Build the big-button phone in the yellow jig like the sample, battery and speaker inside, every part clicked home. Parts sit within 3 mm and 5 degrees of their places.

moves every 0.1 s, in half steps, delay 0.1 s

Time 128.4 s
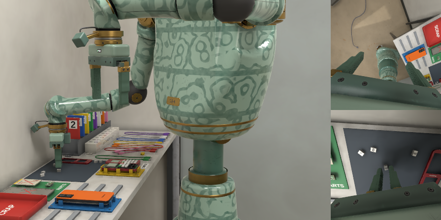C509 R399620667498600500487499599017e471553681 L468538520500600500439500579110e534483490

hold
R500508500
R500514500
R500514502500498500500
R500510500
R500506500
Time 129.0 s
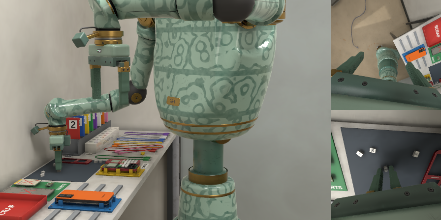C509 R399622668498600500486499599017e470553680 L468538520500600500439500579110e534483490

R500502500500500500490
R500500500
hold
hold
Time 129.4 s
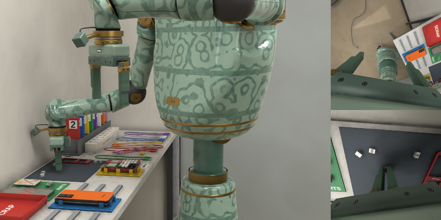C509 R399623668498600500486499599009e470553680 L468538520500600500439500579110e534483490

R500498500500500500497
R500486500500500500504
R502472498
R516462499500492500500
R533458497500482500500
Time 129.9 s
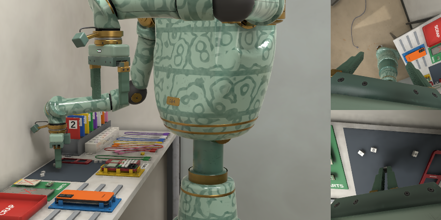C509 R400618667498600500484499599009e472553682 L468538520500600500439500579110e534483490

R562464494500466500500
R589474490500452500500
R609484488500442498500
R618492485500436498500
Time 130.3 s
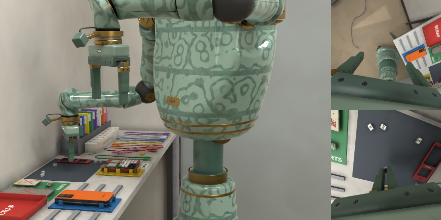C509 R417612665497600500454498589009e487552690 L468538520500600500439500579110e534483490

R620498485500434498500e590474545
R620502485500434498500
R620504485500434498500
R618504485498434498500
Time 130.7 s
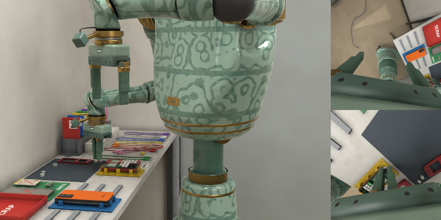C509 R443612662498600500418498557009e505545700 L468538520500600500439500579110e534483490

R612504486498438500500
R601506488500446500500
R575508490500460498500
R544510493500476498500
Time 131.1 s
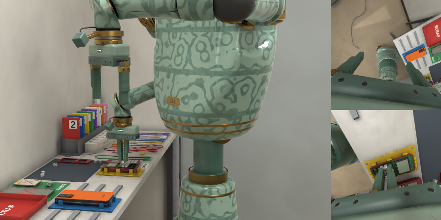C509 R464613659498600500402498521009e515536707 L468538520500600500439500579110e534483490

R519508497498490500500
R506504501500496500500
hold
hold
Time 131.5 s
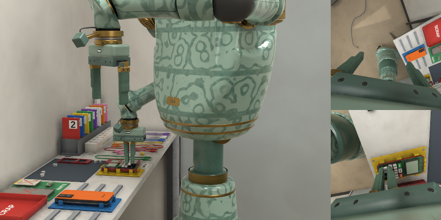C509 R466615659498600499401498515009e515535708 L468538520500600500439500579110e534483490

hold
hold
hold
R498498502
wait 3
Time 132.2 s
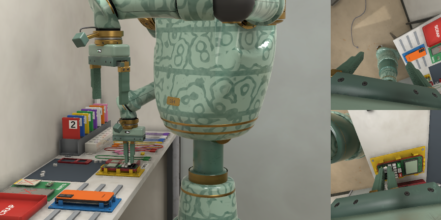C509 R466614659498600499401498515009e515535708 L468538520500600500439500579110e534483490

R500506500498500500500
R500512500
R502516500498500500500
R502516500
hold
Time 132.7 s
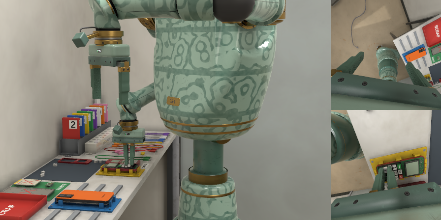C509 R466617659499600498401499515009e514535708 L468538520500600500439500579110e534483490

R500506500
hold
hold
R500506500498500500510
R500506500498500500509
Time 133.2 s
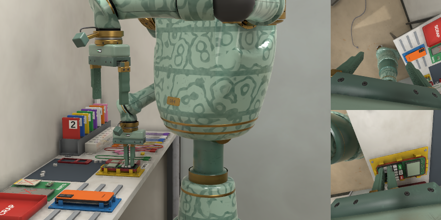C509 R466617659498600499401499515009e514536708 L468538520500600500439500579110e534483490

hold
hold
R496500501
R496490501
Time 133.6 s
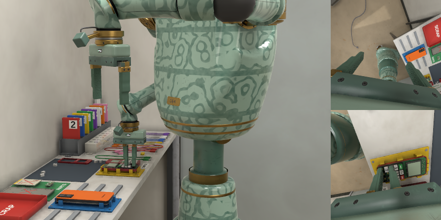C509 R466617659499600498401499516017e514535708 L468538520500600500439500579110e534483490

R496486499
R500488498502500500500
hold
hold
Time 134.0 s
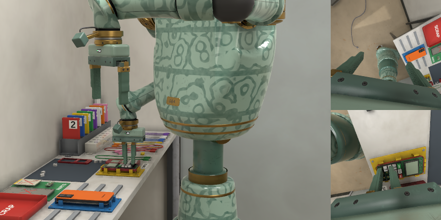C509 R466615659498600499401499515018e515535708 L468538520500600500439500579110e534483490

R500498500
R500498500500500500483
hold
R500500500
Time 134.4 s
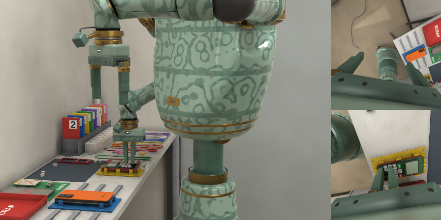C509 R466615659498600499401499516000e515535708 L468538520500600500439500579110e534483490

hold
R500504500
R500510500
R500514500
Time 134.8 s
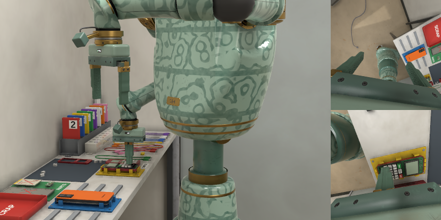C509 R466616659498600499401499515000e514535708 L468538520500600500439500579110e534483490

R500516502
R502516502
R502518502
hold
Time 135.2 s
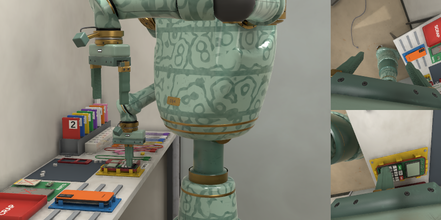C509 R466617659498600499401498515000e514536708 L468538519500600500439500579110e534483490

R502520502
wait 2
R502506502e505504493
R500492502
R489482506500508500500
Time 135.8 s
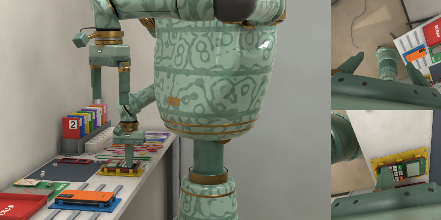C509 R466617659498600499401499516000e515536707 L468538520500600500439500579110e534484490

R472480510500518500517
R448484520500536500500
R422488528500552500500
R403492537500566500500
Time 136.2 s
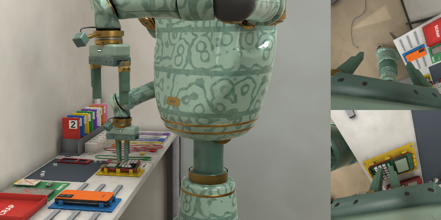C509 R455613663498600499408499539017e512539705 L468538520500600500439500579110e534483490

R390494541500574500500
R386496542500576500500
R386498542500578500500e430540458
R385498544500578500500e422536457
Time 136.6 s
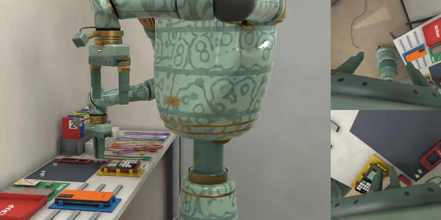C509 R431612672499600499444500583017e499547698 L468538520500600500439500579110e534483490

R385500544502578500500
R384502542502576500500
R388506542502574502500
R396510540502568502500
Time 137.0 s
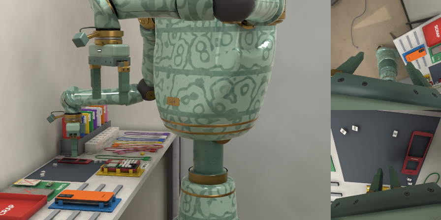C509 R409613680499600500490500600017e484551691 L468538520500600500439500579110e534483490

R411518534502560502500
R437528524502542502500
R463532516502526502500
R485522508
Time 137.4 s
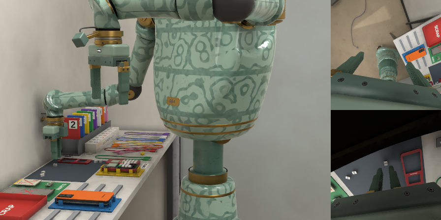C509 R392619686499600500531501595017e464550684 L468538520500600500439500579110e534483490

hold
R502500502502500500500
hold
hold
